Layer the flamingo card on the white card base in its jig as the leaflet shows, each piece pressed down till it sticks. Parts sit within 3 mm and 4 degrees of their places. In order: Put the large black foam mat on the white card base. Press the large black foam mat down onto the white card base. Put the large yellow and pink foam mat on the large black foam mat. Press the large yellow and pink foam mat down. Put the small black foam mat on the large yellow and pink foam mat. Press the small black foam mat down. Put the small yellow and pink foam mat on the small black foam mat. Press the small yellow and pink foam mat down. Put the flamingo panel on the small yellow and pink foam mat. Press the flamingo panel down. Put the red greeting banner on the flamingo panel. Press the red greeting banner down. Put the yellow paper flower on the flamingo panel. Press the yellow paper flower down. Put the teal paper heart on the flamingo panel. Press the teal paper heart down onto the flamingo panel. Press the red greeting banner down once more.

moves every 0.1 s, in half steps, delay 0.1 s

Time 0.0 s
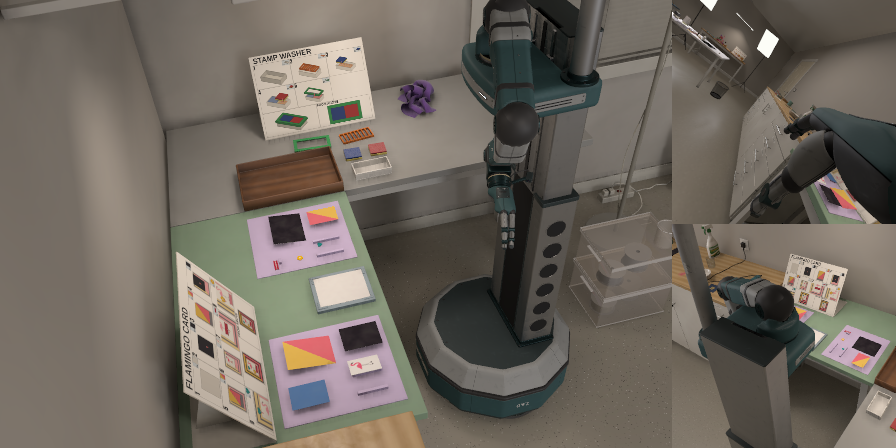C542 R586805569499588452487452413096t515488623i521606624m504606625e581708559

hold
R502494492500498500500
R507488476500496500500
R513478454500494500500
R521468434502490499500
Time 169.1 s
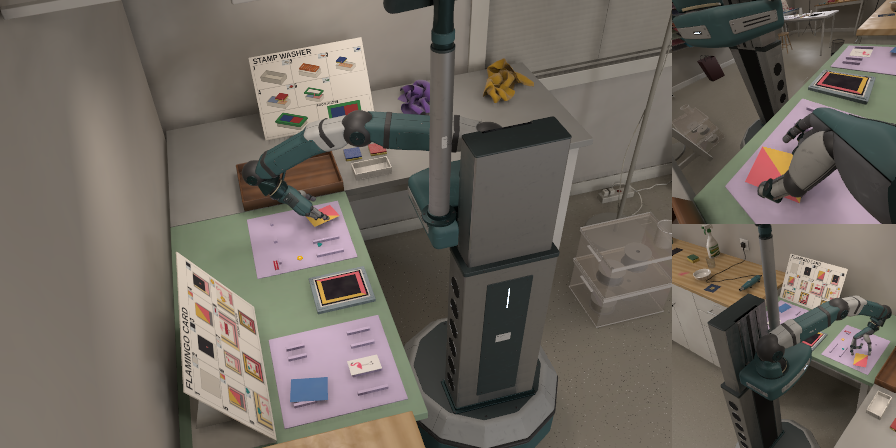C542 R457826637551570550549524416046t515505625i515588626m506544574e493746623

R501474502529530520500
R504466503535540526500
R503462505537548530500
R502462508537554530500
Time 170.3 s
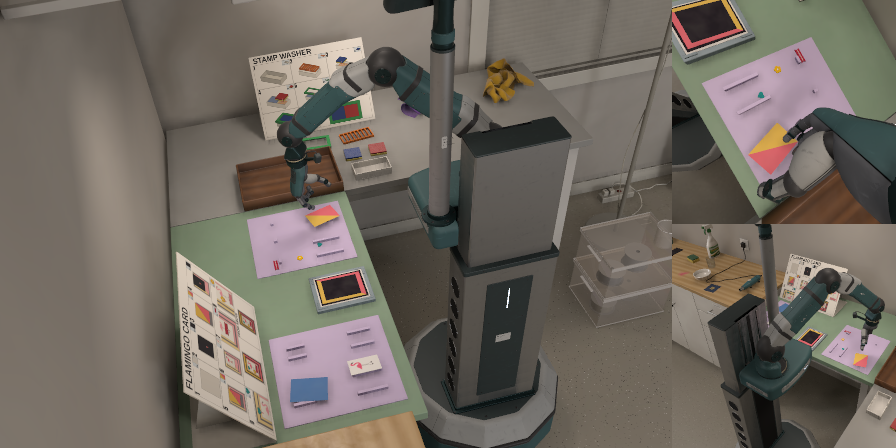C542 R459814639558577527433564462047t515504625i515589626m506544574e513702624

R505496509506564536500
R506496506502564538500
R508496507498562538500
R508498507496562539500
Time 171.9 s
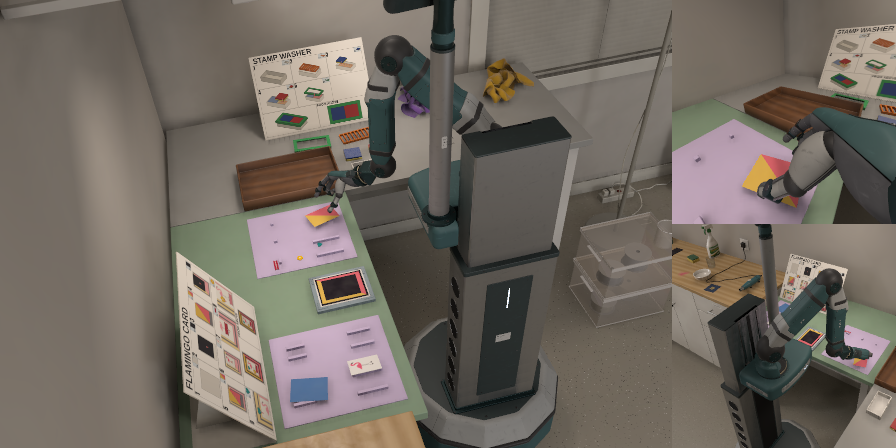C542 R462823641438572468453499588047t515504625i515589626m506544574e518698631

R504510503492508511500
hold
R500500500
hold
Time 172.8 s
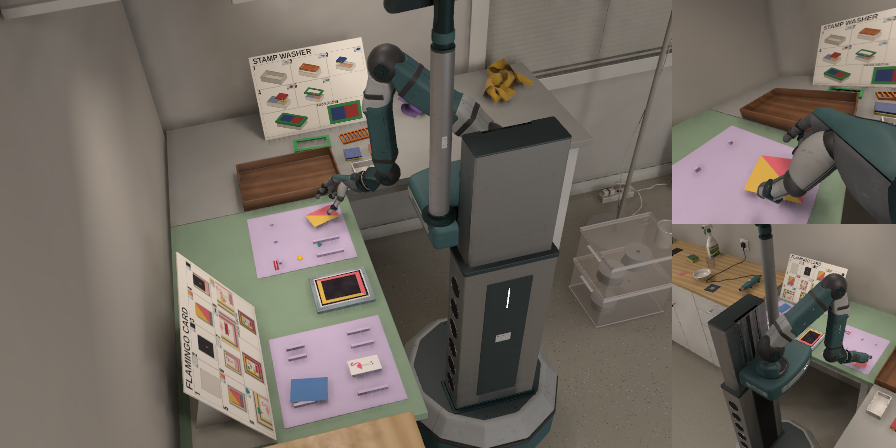C542 R462826641432566467457500590047t515504625i515589626m506544574e513705633

R500530500501498497500
R503522501
R500514500
hold
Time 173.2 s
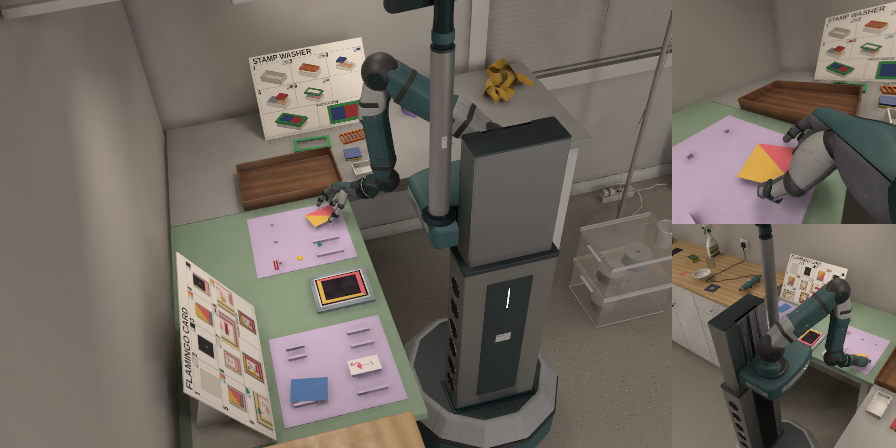C542 R462832641434568467455500590047t515504625i515589626m506544574e509711634

R500502500
R501500502
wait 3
R500502500
hold
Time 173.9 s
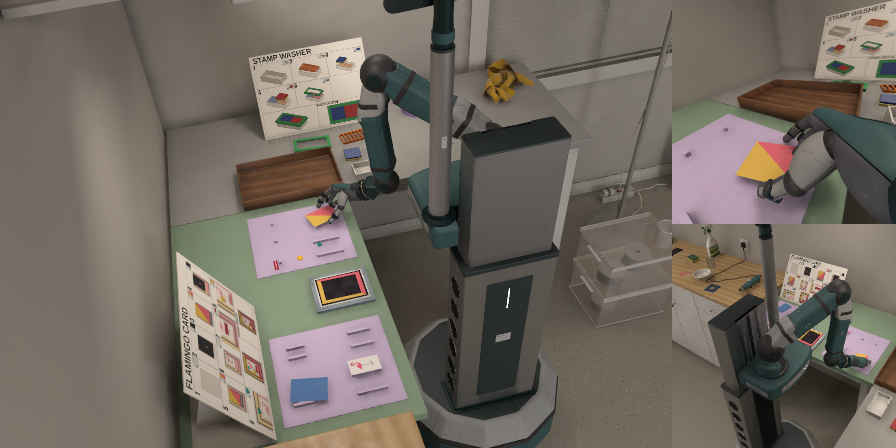C542 R461833641434568467456500590047t515504625i515589626m506544574e508712635

hold
hold
Rt500511500i500489500
hold
Rt500510500i500489500
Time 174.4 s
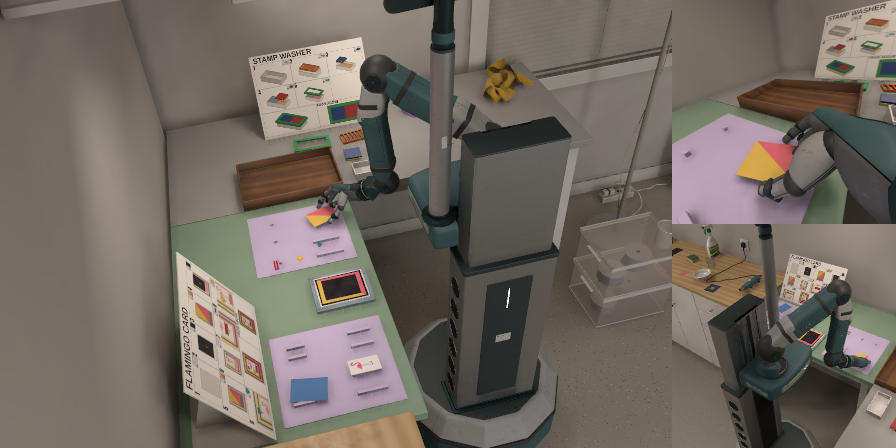C542 R461834641434568467456500590041t515509625i515584626m506544574e508712635

Rt500499500i500500499
Rt500502500i500497500m500500498
Rt500506499i500494499m500500497
Ri500493500m500500497
Rt499506499i500493499m500500497
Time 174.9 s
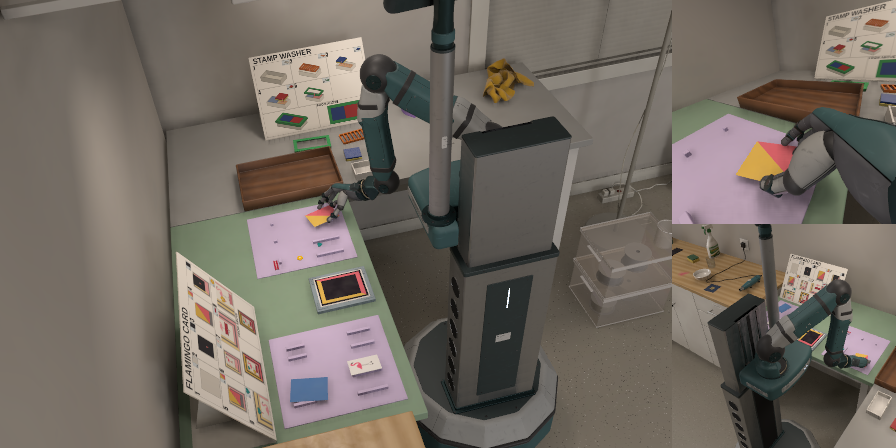C542 R461833641434568467455500590034t516513624i516580625m506544572e508712635

R500500500t499506500i500493500m500500497
R500496500t499505500m500500497
R502488499m500500497
R502480499m500500497
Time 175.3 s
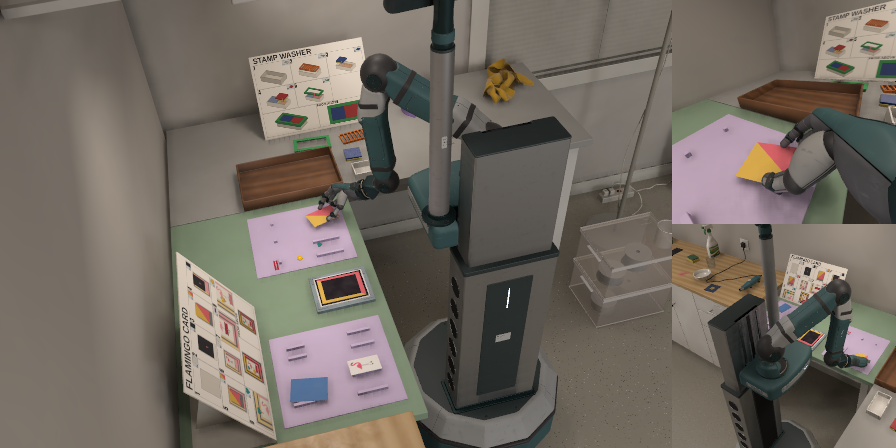C542 R461833641434568467455500590030t516515624i515576626m506544568e509712634

R501474502m500500497
R498468501
R500474500
R502486499
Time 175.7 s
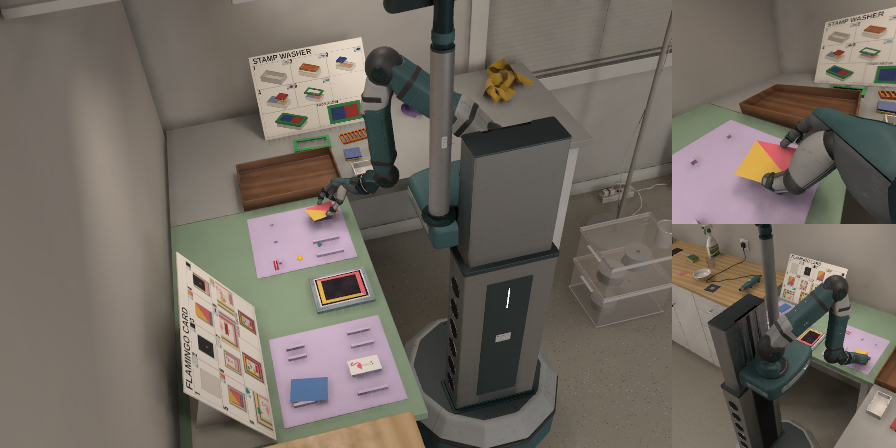C542 R461827641434568467456500590030t516515624i515576626m506544565e512707633

R500496500
hold
hold
B498500500
B493500500
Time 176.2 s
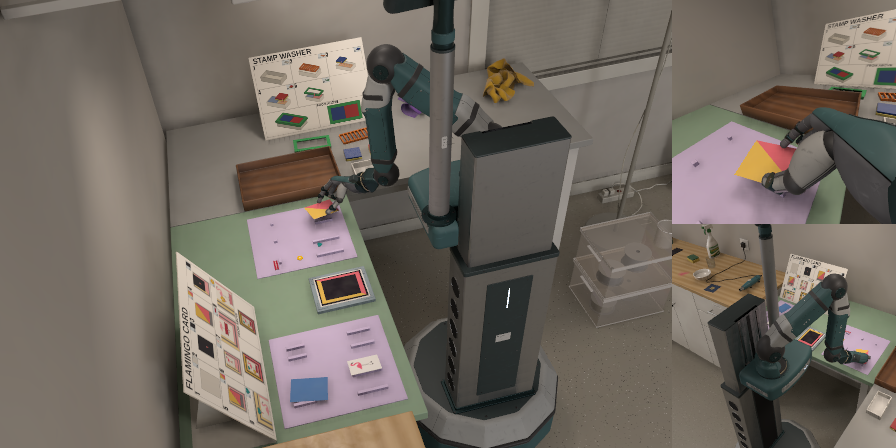C542 R461826641434568467455500590030t516515624i515576626m506544565e513705633

B486500500
B477500500
B469500500
B462500500
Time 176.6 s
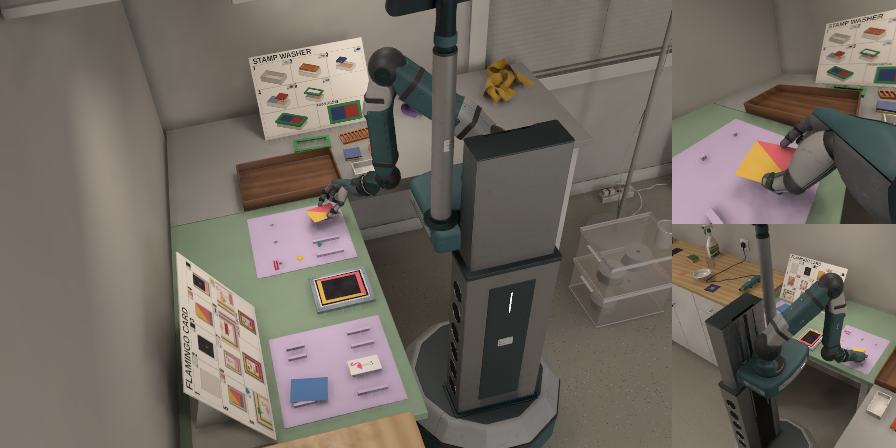C542 R463826636434568467455500590030t516515624i515576626m506544565e514705627

B456500500
B450500500
B444500499
B438500499
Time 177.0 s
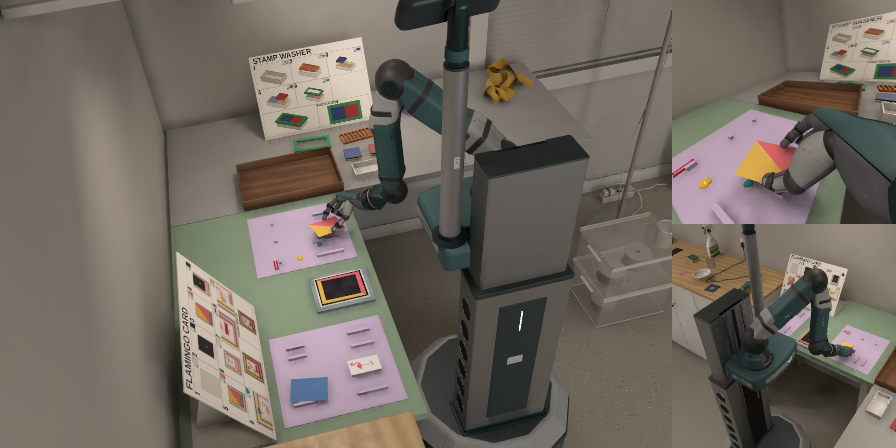C542 R466826618434568467455500590030t516515624i515576626m506544565e518705610

B434500500
B432500500
B429500500
B427500499
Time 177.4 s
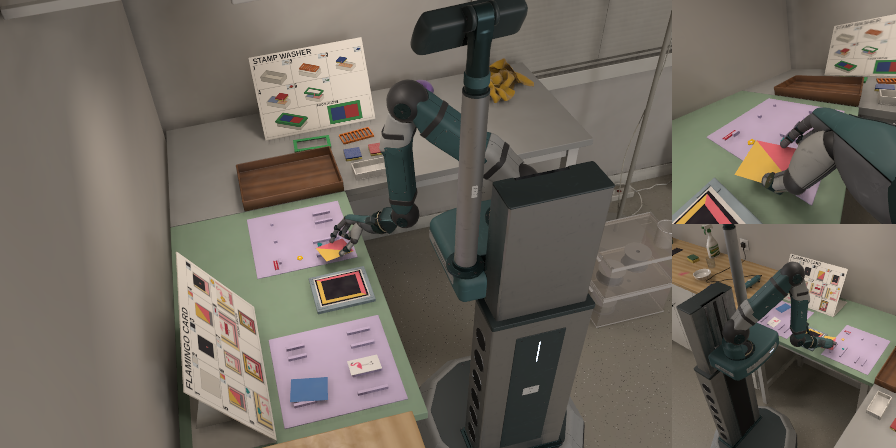C542 R472826591434568467456500590030t516515624i515576626m506544565e524705583

B427500499
B428500500
B428500500
B430500500
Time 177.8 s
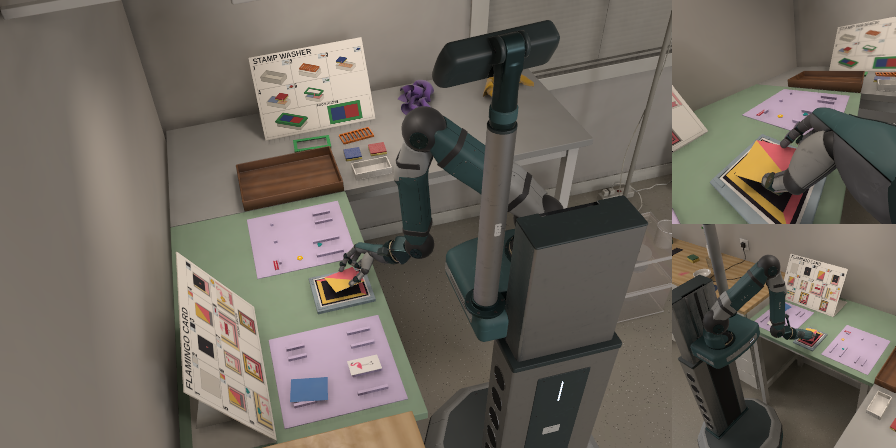C542 R479826561434568467456500590030t516515624i515576626m506544565e531705553

B433500499
B437500500
B441500500
B446500500
